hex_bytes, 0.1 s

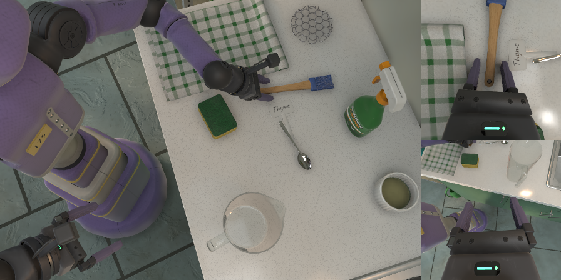R -173 674 39, 66 60 45, 59 -5 -80, 68. L 151 925 395, 71 70 11, 15 0 -99, 37. Camera 939, 1 96 27, 100 -1 0

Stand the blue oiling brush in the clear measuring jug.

8008008008008008000008028017F9800800800FFF
